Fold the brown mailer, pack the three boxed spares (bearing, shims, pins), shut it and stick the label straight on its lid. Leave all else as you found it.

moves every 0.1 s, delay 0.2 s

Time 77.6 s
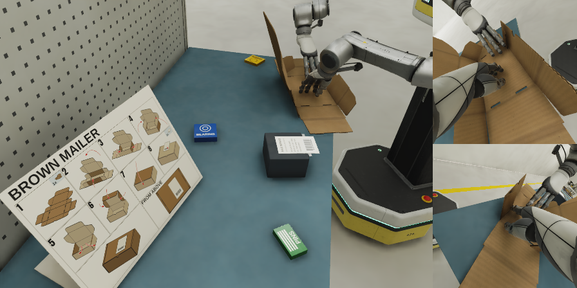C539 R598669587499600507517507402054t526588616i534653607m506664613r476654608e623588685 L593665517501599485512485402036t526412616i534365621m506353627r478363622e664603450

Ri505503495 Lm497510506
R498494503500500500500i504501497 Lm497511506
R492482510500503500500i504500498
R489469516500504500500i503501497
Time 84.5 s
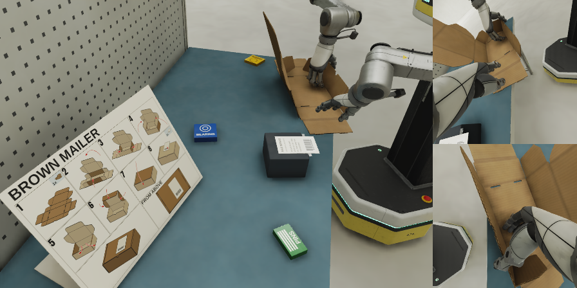C539 R610660555542584535435555447074t511502634i524592635m506594635r488598631e605593641 L597654458502600491521491403050t526412616i536351611m506339616r476349611e684590430

R502509504t501527498i500491500m500497500 L465506501500492500500i500499499
R502508504t500518497i500486498m500493501 L480502504499496500500
R503507504t498507498i500491498m500496501r500501501 L495498503499499501500
R503507503t497495500i500501500m500501502r500502501
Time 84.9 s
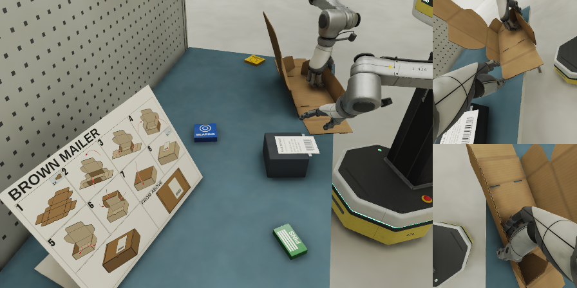C539 R609662555542584535435555447038t515528634i524580635m506585633r489589631e605592640 L585658453503600494533493406053t526412616i536348607m506337613r476347608e675591435

R502507503t497488501i501509501m500502501r500498501
R502507503t498486501i501512502m500505502r500499501
R502507503t499493501i501505501m500503502r500496501 L500499502
R501508503i501506501
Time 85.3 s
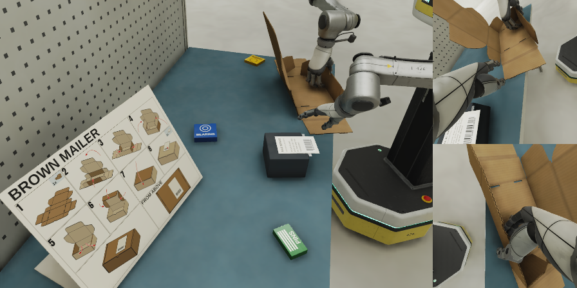C539 R609662554542584535435555447039t514523634i524578634m506580633r489586630e605593639 L584657453502600494534493406053t526412616i536348607m506336613r476347608e675591435

R501508502t500501500i501503501
R501508502t500506500i500502501m500504502r500496500
R501509502t501513498i500499500m500503501r500494500
R501509503t501519497i500496500m500502501
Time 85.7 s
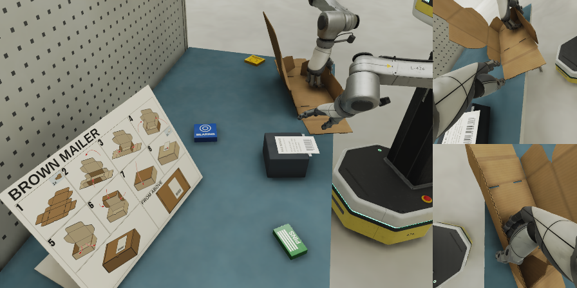C539 R608663554542584535435555447041t513518634i524575634m506576633r489581631e605593639 L584657454502600494534493406053t526412616i536348607m506336613r476347608e674591436

R501508503t501519496i500496499m500503501
R501508503t501515497
Rt500511498i500499500
R500508503t500507499i500502500m501505502
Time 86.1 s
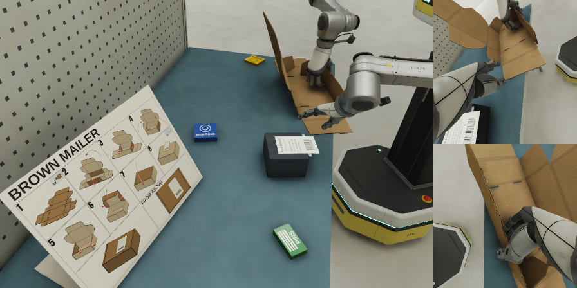C539 R608663553541584534434554447029t515527632i524571634m506574632r489576631e605593639 L585657454502600493534493406053t526412616i536348607m506336613r476347608e674591436

Rt499505500i500503501
Rt499504500i500504501m501506503
Rt500504500
Rt500505500m501507503 L490503506
Rt500505500i500504501 L474510516500501500500
Rt500505500 L464516525500502500500
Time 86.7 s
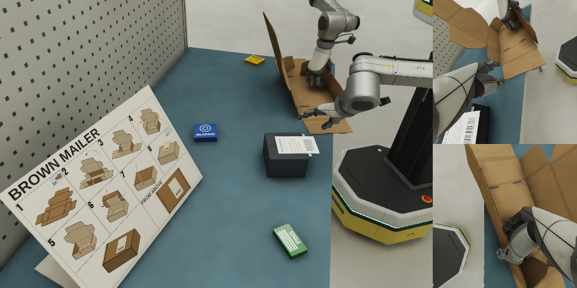C539 R608663553541585534434553447032t514524633i524572634m506573632r489576631e605593639 L584657454502600493534493406053t526412616i536348607m506336613r476347608e674592436

Rt500506500 L466516529499502500500
L477515530499502500500
L489513530
L503511527500501501500
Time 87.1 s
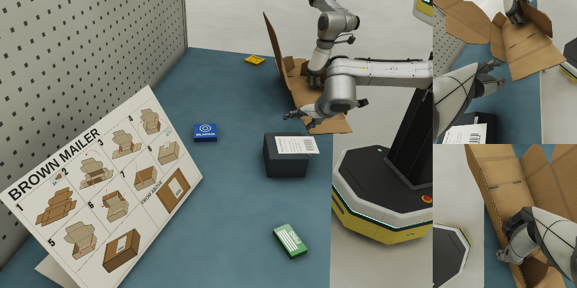C539 R607663553541585534434553447034t514521634i524572634m506572633r489576631e605593638 L573663462503600494532494405053t526412616i536348607m506336613r476347608e661594448

L517508523500502501500e514510490
L528503518500503501500
L535497518500504500500
L539493520
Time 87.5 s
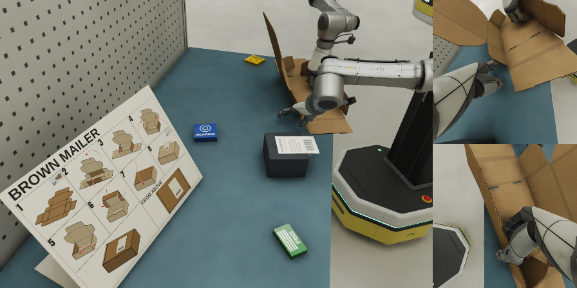C539 R607663553541585534434553447035t514521634i524572634m506572633r489576631e605593638 L572668472502600493530493405053t526412616i536348607m506336613r476347608e661598450

L539490523501500499500
L537491526501497499500i502499499
L531494531501496500500i502499499
L524499536501496500500i502499499
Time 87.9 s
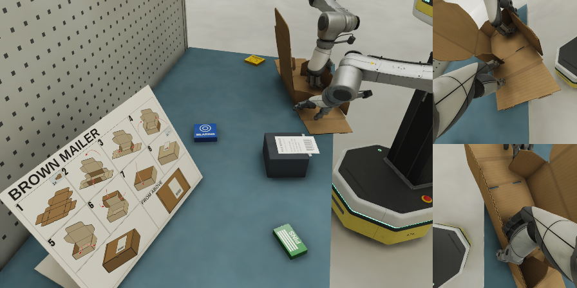C539 R607663553541584534434554447035t514521634i524572634m506572633r489576631e605593638 L587666481502600493528493404053t526412616i535349608m506336613r476347608e674599439

L516503540500496499500e503509503
L503506540500496499500i500500501m501499498e491511511
Rt500507499 L488508537501496500500m501499498
Rt500507499 L484508528
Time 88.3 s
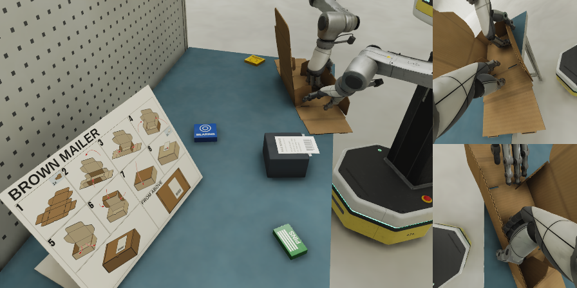C539 R607663553541584534434554447035t514521634i524572634m506573633r489576631e605593638 L598665494502600493534493406053t526412616i537348607m505337614r476347608e680601436

Rt500507499 L490504515r499499499
Rt500508499 Lm500500501
Rt500509499i501503500 Lr499499499
Rt500508499 Lr499499499
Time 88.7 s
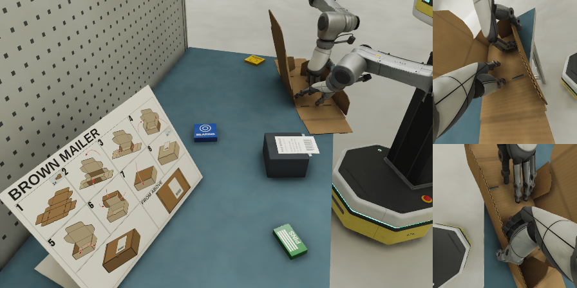C539 R607663553541584534434553447034t514521633i524572634m506572633r489576631e605593638 L593668506503600494537493407053t526412616i537348608m506336612r477347609e674605442

Rt500508499
Rt500509499i500502501 L504497492
Rt500510499i500501501m500507502 L512492477500502500500r498499499
Rt500510499 L513489463500504500500
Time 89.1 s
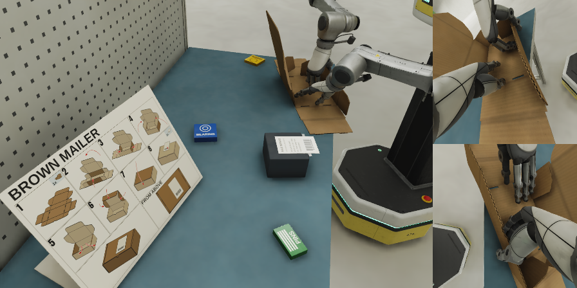C539 R607663553541585534434553447033t514523633i524572634m506572633r489576631e605594638 L593668506502600494537494407053t526412616i537348608m506336613r476346608e674605442

Rt500510499 L506490456500505499500r499500500
Rt500508499 L501493453500506499500r500501501
Rt500507499i500503500 L502495451499508499500r501501501
Rt500506499 L506497449499509499500
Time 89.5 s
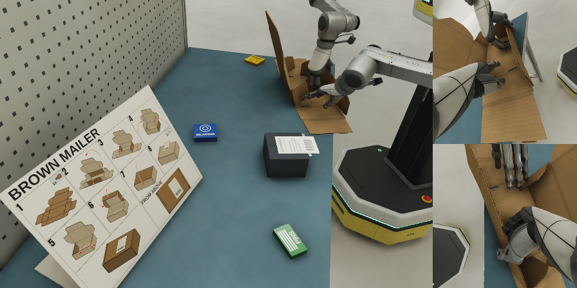C539 R608663553541585534434553447032t514524633i524572634m506573632r489576631e605594639 L598665493501600494532494406053t526412616i537348608m506337613r475345607e680601436

Rt500506500 L508497450500510499500
Rt500507500 L513498456500508500500
Rt500509499i500501501 L519499468499505500500
Rt500511499 L523499477499502499500
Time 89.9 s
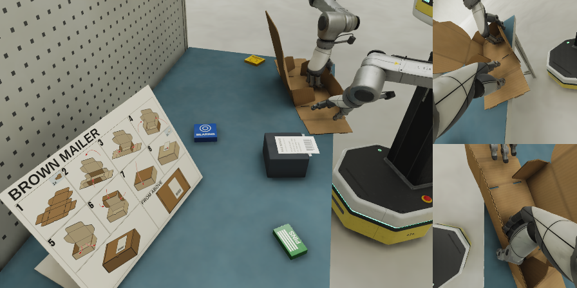C539 R608663553541585534434553447033t514523633i524572634m506572632r489576631e605594639 L600664472501600494520494402053t526412616i537348608m506337613r476346608e684596432

Rt500510499 L524499480e518491489
Rt500509499 L530501489500501499500e523491488
Rt500508499i500502500 L540503504e531496488
Rt500507499i500503500 L549505517500501500500e537497488
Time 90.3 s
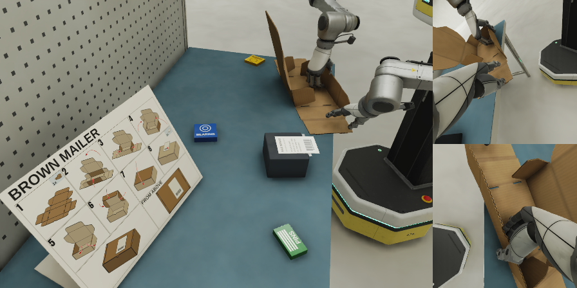C539 R608663553541585534434553447032t514523633i524572634m506572632r489576631e605594639 L609663461501600494516493401053t526412616i537348608m506337613r476346608e693593427

Rt500506500 L550505522500501500500
Rt500506500 L541506524
Rt500508500 L528507528500501499500
Rt500509499 L510506529
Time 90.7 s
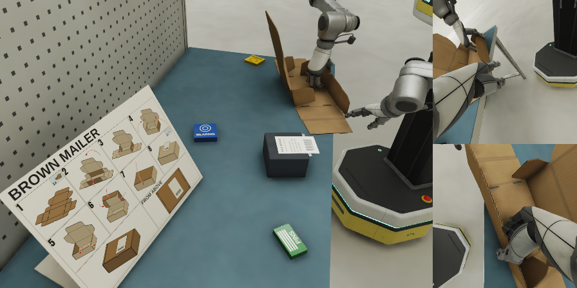C539 R608663553541585534434553447033t514523633i524572634m506573632r489576631e605594639 L627665465500600493514493401053t526412616i537348608m506337613r476346608e707589422

Rt500509499 L493504526
Rt500508499 L478502520
L467500513
L462500510501501500500
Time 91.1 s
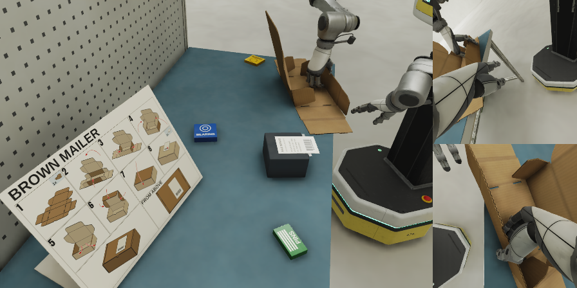C539 R608663553541585534434553447033t514523634i524573634m506573632r489576631e605594639 L633668476501600493513492401053t526412616i537348608m506337613r476346608e709592422

Rt500508499 L458499513501502500500
Rt500508499 L458499518500503500500
Rt500508499 L457498521499503501500
Rt500508499 L462499526499504501500r498499499
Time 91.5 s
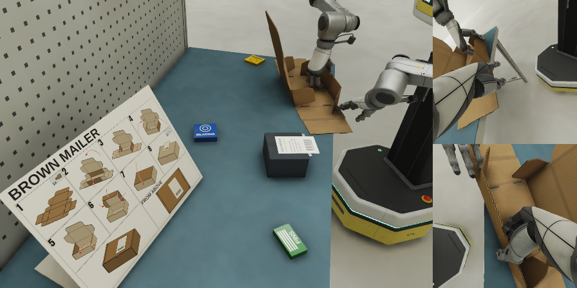C539 R608663553541585534434553447033t514523633i524573634m506573632r489576631e605593638 L618669481501600494512494401053t526412616i537348608m506337613r478347609e696597427

Rt500509499i501501501 L468499532500504500500m498499498
Rt500509499 L479500539500505500500m496495494
Rt500509499 L493500541499507501500m497496494e478506518
Rt500508499 L503499533499506501500i500498497m499495494
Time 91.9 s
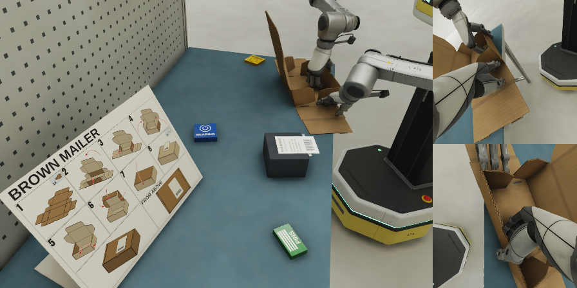C539 R608663553541585534434553447033t514523633i524572634m505572632r489576631e605593639 L603669490501600494506494400051t526412616i537349609m508339617r476345608e680601437

Rt500507499i500503500 L504499517m500494493
Rt500507499 L502499505500501500500i501498497m501496495
Rt500506500i500503501 Lm501498498
Rt500507500 Lm500500499
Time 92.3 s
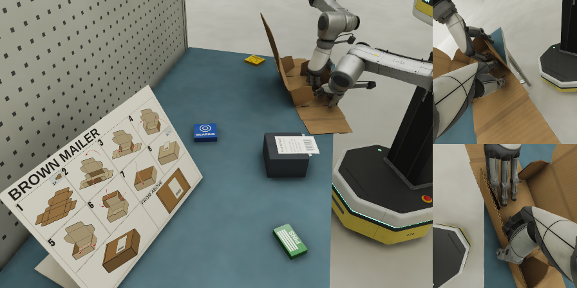C539 R608663553541585534434553447032t514524633i524572634m506573632r489576631e605593638 L601669503500600493499493400052t526412616i535349608m505337614r476346608e673603441

Rt500508499i500502501
Rt500509499 L497492496500499500500m500500499
Rt500508499 L491480487500496500500
Rt500507499 L490467482500495500500m500498497
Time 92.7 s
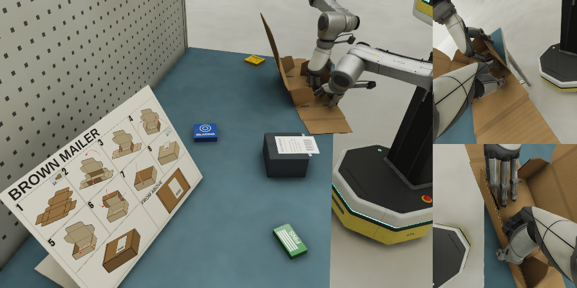C539 R608663553541585534434553447033t514522634i524572634m506572632r489576631e605593638 L601669503500600493498493400052t526412616i536348607m506338615r476346608e673603441

Rt500507500i500503501 L495460481500496500500i501500500
Rt500507500 L502462479500497500500
Rt500507500 L506468473500497500500
Rt500508499 L509479465500497499500i500500501
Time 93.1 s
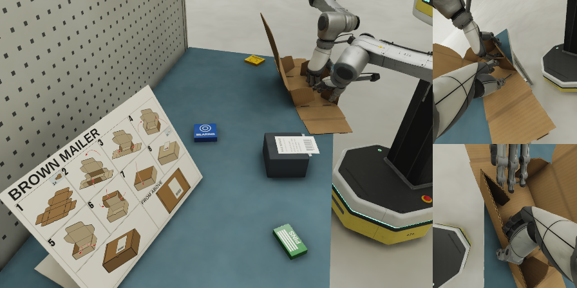C539 R608663553541585534434553447033t514523633i524572634m506572632r489576631e605593638 L599658496500600493504493400051t526412616i536347606m506340617r475346608e674597438

Rt500507499 L511488458500496499500
Rt500507499m501508503 L512494453500495499500
Rt500506500 L513497451500495499500e523489485
Rt500507499 L509497461
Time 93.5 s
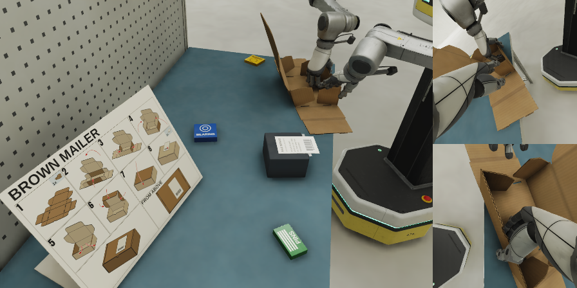C539 R608663553541584534434554447033t514522634i524572634m505572632r489576631e605593638 L602648483500600493509493401052t526412616i537347607m506340617r475346608e682590431

Rt500507499 L505498481
L501499496499499500500
hold
Rt500507499m501507502
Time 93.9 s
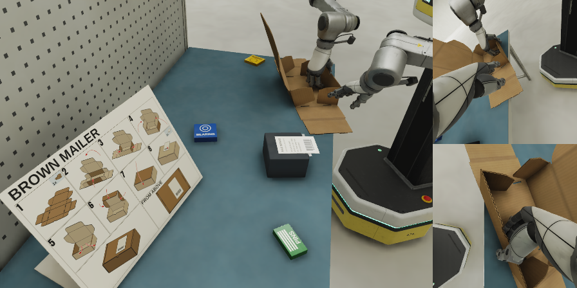C539 R608663553541584534434554447033t514522633i524572634m506572632r489576631e605593639 L607647467501600494513494401051t526412616i537347607m506340617r475346608e690586426

Rt500508499
Rt500507499
Rt500507499
Rt500507499
Rt500507499
Rt500508499i500503500
Rt500508499
Rt500508500
Rt500509500i500501501
Rt500510499
Rt500510499
Rt500508499i501502501
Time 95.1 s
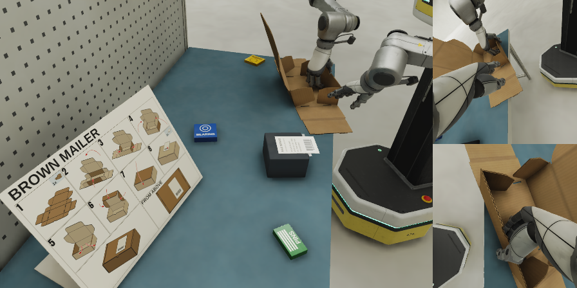C539 R608663553541585534434553447032t514523633i524572634m506573632r489576631e605594639 L607647467501600493514493401051t526412616i537347607m506340617r475346608e690586426

Rt500506499i501503500
Rt500505500i501504501
Rt500504500m501508503
Rt500505500i500504501
Rt500507500
Rt500507499
Rt500507499
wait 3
Rt500507499m501507502
Rt500507499i500503500
Rt500507499
Rt500507500
Rt500509499i500502501
Rt500510499i500501501m501507503
Rt500510499
Rt500509499
Rt500508499i500502500
Rt500507499i500503500
Rt500506500
Rt500506500
Rt500507499
Rt500509499
Rt500509499
Rt500508499i501501501
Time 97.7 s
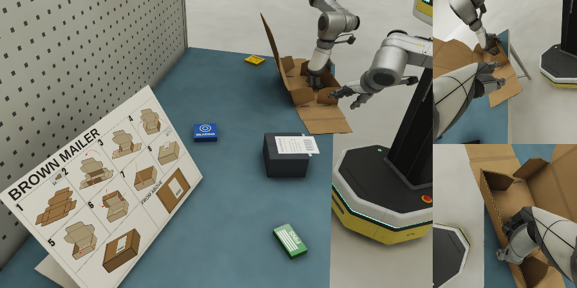C539 R607663553541585534434553447033t514523633i524572634m506572632r489576631e605593638 L607647467501600493514493401051t526412616i537347607m506340617r475346608e690586426

Rt500509499
Rt500509499
Rt500508499
Rt500507499i500503500
Rt500507499
Rt500506500i500503501
Rt500507499
Rt500508499i500502501
Rt500508499
Rt500508499
Rt500507499 L499500501
R502507504t500506500i500503501r500501500 L493504504503495501500
R503506505t500502501i501506501r500503500 L485510507507488503500
Rt500499501i501507501m501507503r500504500 L481514509509484504500
Rt500499501i501508502m501507503 L480514509509483504500
Ri501509502m501508503r500502500 L481514510509483505500
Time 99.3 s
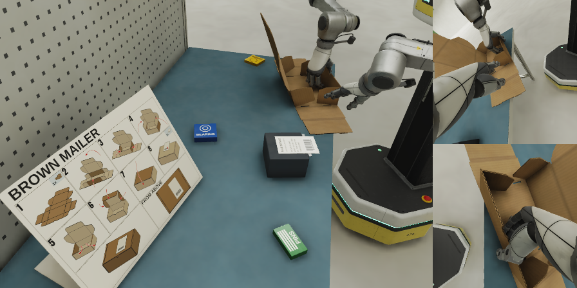C539 R608663553541585534434553447033t514523633i524572634m506573633r489577631e605593639 L604649469499600498521498402051t526412616i537347607m506340617r475346608e690588426

Ri501510502m501509503 L481514511509483505500
Ri501511502m501510503 L481514510509483505500
Rt501503500i501512502m501511504 L480514510509483505500
Ri501513502m501512504 L481515511508483505500
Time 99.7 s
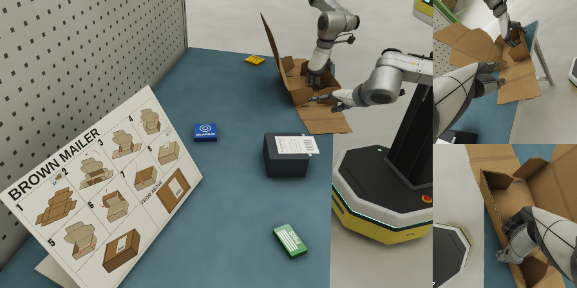C539 R608663553541584535434554447038t513520634i524573634m506574634r489580631e605593639 L595656472493599509544511411051t526412616i537347607m506340617r475346608e692596428

Rt501504499i501514501m501513503 L482514513508483505500
Ri501515501m501514503 L485514517506482505500e505519507
Ri501516501m502514503 L488512522504481505500
Rt500502500i502517502m502515503 L491510527503481504500
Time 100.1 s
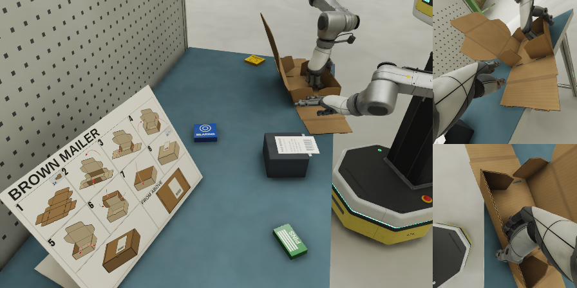C539 R608663553542584535434554448037t514521634i524574635m506575634r489580631e605593639 L587662477484597519562524426051t526412616i537347607m506340617r475346608e693604431

Ri502517502m502516503 L492509530503482504500
Ri502518502m502516503 L494510531502484504500
Ri502519502m502517503 L496511529501487504500
Rt500501500i502520502m502518503 L499511527501491503500
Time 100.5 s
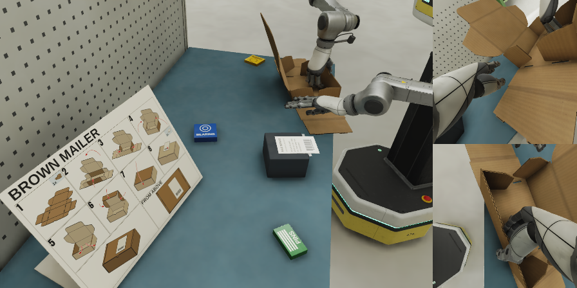C539 R608663554542584535434554448036t514523634i524576634m506576634r489580631e605593639 L582666486475595518578531446051t526412616i537347607m506340617r475346608e696614436

Rm502518504 L501512525
Rt500500501i502521502m502519504 L501509517500504501500
Ri502522502m502519504 L500504507499512500500
Rm502520503 L499500498500516500500i501499498
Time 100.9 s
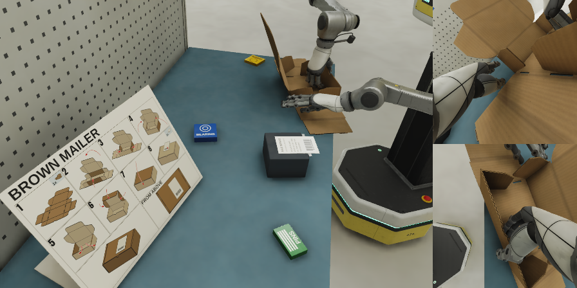C539 R608663554542584535435555448037t514523634i525576634m506576634r489580631e605593638 L581671497470594516583534457051t526412616i537347607m506340617r475346608e699630448

Ri502523502 L500499497500517500500i504499498
Rt500501499i503524501m502521503 L500500497500518500500
L499499497499517499500i505498497
Ri503525500m502521503 L499498499499512499500i506498496e478475496
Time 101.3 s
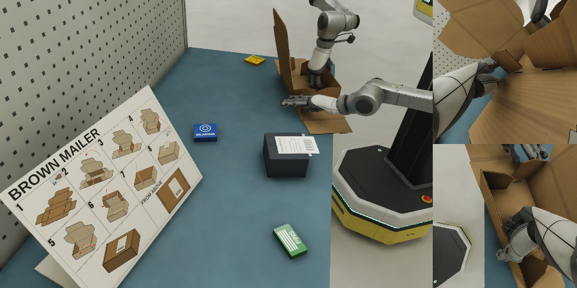C539 R608663554542584535435555448039t514521635i524576635m506577635r489580631e605593638 L581673498473594522574535442051t526412616i533347608m506340617r475346608e693618440

Ri503526501m502522504 Li506499496
Ri503527501 Li507498496
Ri503528501m502523504 Li508498495
Rt500501500i503528500m502524503 Li508497493
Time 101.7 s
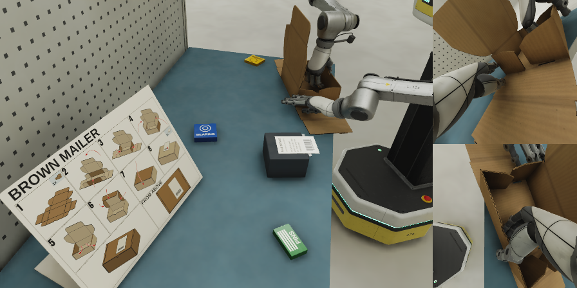C539 R608663554542584535435555448038t514522634i524576635m507577635r489580631e605593638 L581672496476594526564535431051t526412616i533348608m506340617r475346608e685606436

Ri503529500 Li509496491
Rm502524503 L501496499499497500500i509495490
Ri504530499 L501491495498492499500i509495489
Rm502525503 L504486484496497498500i507495489e503482489
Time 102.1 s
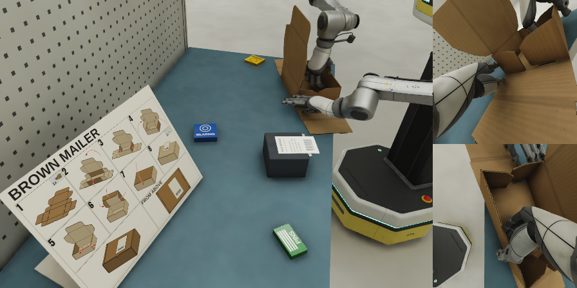C539 R608662554543583535435555448039t514522634i524577635m507578635r489580631e605593638 L581672496477594526564535431051t526412616i534347607m506340617r475346608e685606436

Ri504531499 L506484472493505496500e497470487
L507483462492512495500i497502504
Rt500499500m501524503 L508483459492515493500i494503507
Ri504531499 L512484458492517493500i494504508
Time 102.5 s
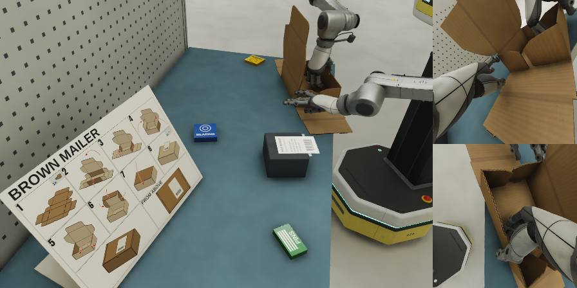C539 R608662554542583535435555448040t514522634i525578635m507579635r489580631e605593638 L583668490479596520567529432054t526412616i543342596m506340617r475346608e686599432

Rm501525503 L516487457491518493500i496504507
L522493455491518494500
L526498455491517494500
Ri504532499 L529502454491517495500e505489495
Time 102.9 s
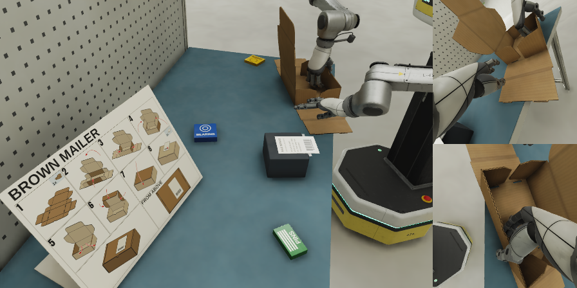C539 R608662554543583535435555448040t514522634i525578635m507579635r489580631e605593638 L589663472490599512552515416052t526412616i537346605m506340617r475346608e686591429

L531503454490517495500
L531503453490517495500
Rm501526502 L531503455491517495500
L521502468494512497500
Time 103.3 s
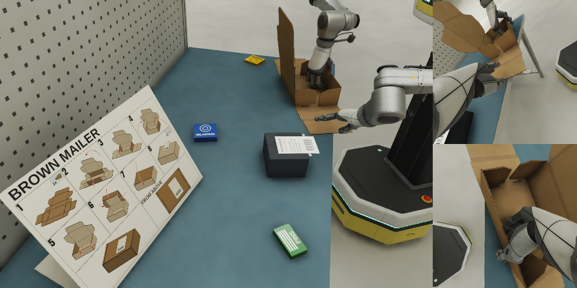C539 R608662554543583535435555448040t514522634i525578635m507579635r489580631e605593638 L601663453497600501530501405051t526412616i536348608m506340617r475346608e689586426

Ri504533498m500526503 L509501486
L501500498498501498500
hold
hold
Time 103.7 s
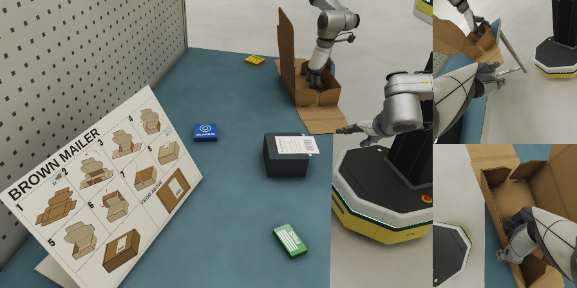C539 R608662554543583535435555448041t514522634i524578635m507579635r489580631e605593638 L610664440500600493514493401051t526412616i536348608m506340617r475346608e691584425

hold
L500499500500500500500
Ri505533498m501527503
hold
hold
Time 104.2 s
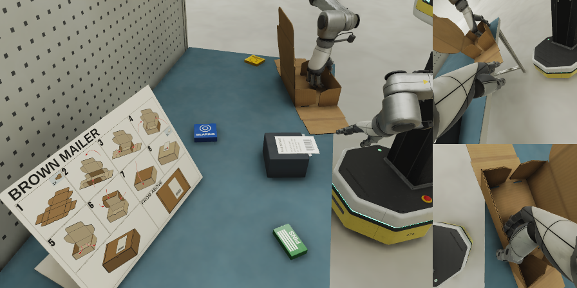C539 R608662554543583535435555448041t514522634i524579635m506579635r489580631e605593638 L610664440501600492514491401051t526412616i536348608m506340617r475346608e691584425

Ri505532499
hold
L499500501
hold
hold
hold
Ri505531499
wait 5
Rm500527503
hold
hold
Ri505530499
hold
L499501501
R501509503 L500509502
R501508502 L500517504
L500519509500499500500
L500515513
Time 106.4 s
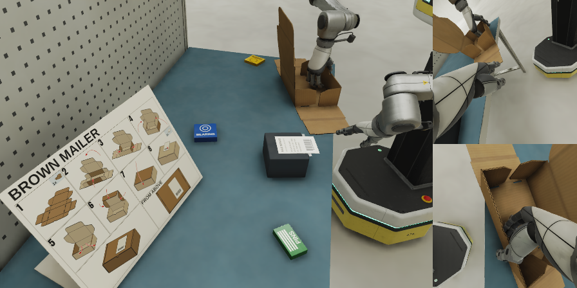C539 R608662554543583535435555448042t514522634i525579635m507580635r489580631e605593638 L610665440501600492514492401051t526412616i536348608m506340617r475346608e691585425

Ri505528499 L500510518e497504502
L498504523e496502502
R500509502i505527500 L495497528
R500509502 L493492533501500500500m500497497
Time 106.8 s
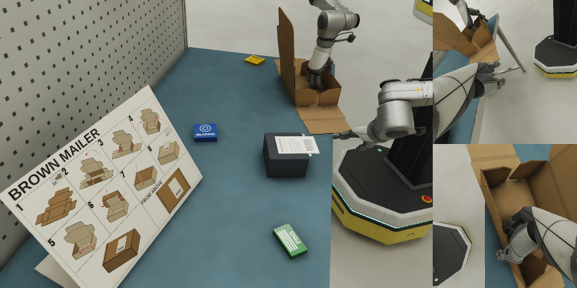C539 R608662554543583536435556448042t514522634i525580635m506580635r489580631e605593638 L610672445501600492515492401051t526412616i536348608m506340617r477346608e690588426

Ri505526500m500525503 L491490537i500499499m500496495r495497495
L492491538501499499500i501499498m500494493r494498497
L496490536503499500500i500500499r499500499
L497489533505500501500m500496495
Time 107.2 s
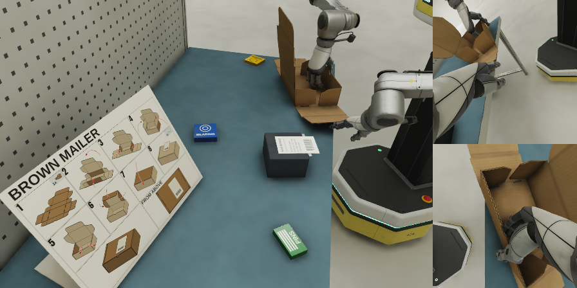C539 R608662554543583535435556448042t514521634i525580635m506581636r489580631e605593638 L608670457500600493514493401052t526412616i536348608m506339616r476346608e689588427

Rm500524502 L498486528509500501500m500495493r501501501
L497484523513501501500m500497496e499503502
L497479518515502502500m500499498
Rt500501500i504525499 L496474515515502502500m500498497
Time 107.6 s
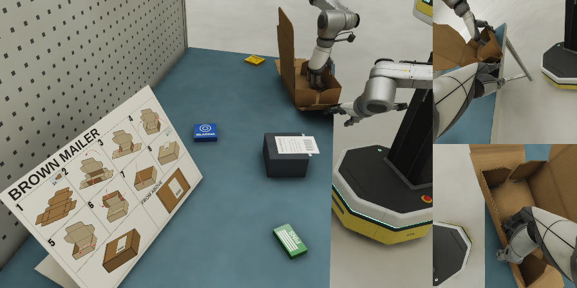C539 R608662554543583535435556448043t514521634i525580635m507581636r489580631e605593638 L607666471500600500515500401051t526412616i536351611m506337614r475347608e688589427

Rm500523502 L497473517514502501500m500496494
L496476522512502501500m501495493
Ri504525500 L496481528510501501500m501495493
L496486532509500501500m501494492
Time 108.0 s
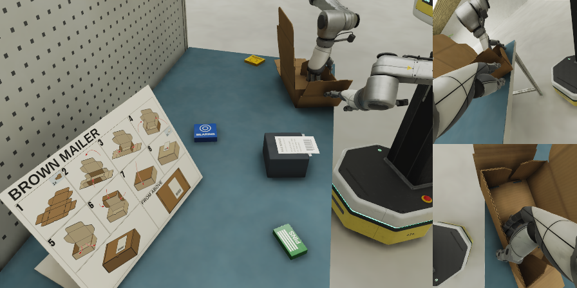C539 R608662554543583535435556448042t514522634i525580635m506581636r489580631e605592638 L606656478497598519512520403049t526412616i536351611m506341618r476346608e688589427

L498492534507500500500m500494490e493508506
L498498534505500500500m500493489e491508507
Ri504524500 L497506534m499493488
Rm501522502 L497514532m499495493
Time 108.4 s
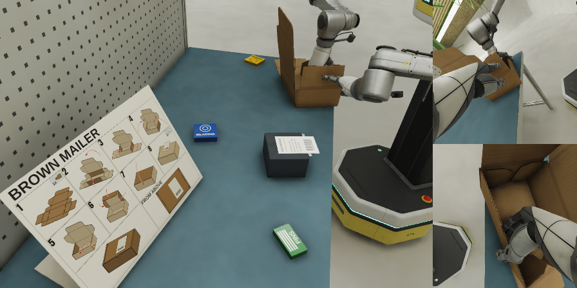C539 R608662554543583535435556448042t514522634i525580635m506580636r489580631e605592638 L604650491496595531511531406051t526412616i536351611m507337614r476346608e687591429

Rt500501501m501522503 L498522525498500500500m499498496
L499526519495500500500i500498498m500501501
L500520511i501498497m500503506
L499508504497500500500i501497496
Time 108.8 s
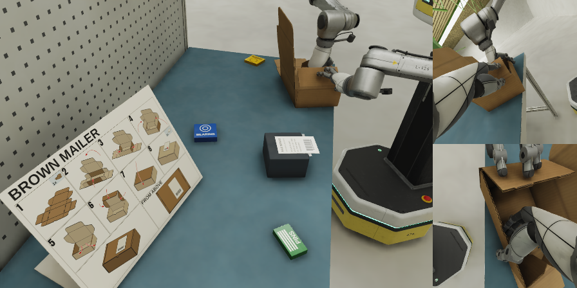C539 R608662554543583535435556448042t514522634i525580635m507580635r489580631e605593638 L603655503496594533511533406054t526412616i536351611m506332604r476346608e683596432

Ri503523501 L500503502i501498496m500504507
Rt500502499 Li501497495
Rm500521502 L500503502497500500500i501497495m500502503
L499503500494500500500i501497494
